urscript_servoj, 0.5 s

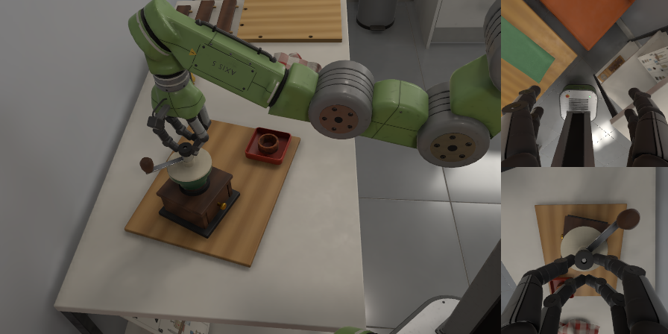R joints 51 21 65 30 111 158 116, 411 -603 203, 0 0 -100, 56 -83 0, 22, tips 17 -19 146, 18 19 146, -18 6 146, -18 -4 146. L joints -30 9 74 26 126 140 -113, 513 -57 147, 0 0 -100, 0 -100 0, 126, tips 18 74 147, 18 -74 147, -18 -74 147, -18 74 147. Torso joints 759. Base. Camera 644 -6 832, -35 -56 -76, -80 59 -7
servoj([0.8877, 0.3724, 1.1358, 0.5207, 1.9455, 2.7504, 2.0313]) # right
rq_move(211) # right
set_thumb([0.017, -0.019, 0.146]) # right
set_index([0.018, 0.019, 0.146]) # right
set_middle([-0.018, 0.006, 0.146]) # right
set_ring([-0.018, -0.004, 0.146]) # right
servoj([-0.5315, 0.1619, 1.2843, 0.4567, 2.2016, 2.4422, -1.9779]) # left
rq_move(0) # left
set_thumb([0.018, 0.074, 0.147]) # left
set_index([0.018, -0.074, 0.147]) # left
set_middle([-0.018, -0.074, 0.147]) # left
set_ring([-0.018, 0.074, 0.147]) # left
set_torso([0.759])
set_base([0.000, 0.000, 0.0000])

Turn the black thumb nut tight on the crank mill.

servoj([0.8890, 0.3722, 1.1370, 0.5205, 1.9430, 2.7520, 2.0346]) # right
rq_move(182) # right
set_thumb([0.018, -0.028, 0.147]) # right
set_index([0.018, 0.028, 0.146]) # right
set_middle([-0.018, 0.018, 0.146]) # right
set_ring([-0.018, -0.016, 0.147]) # right
set_base([0.000, 0.000, -0.0001])
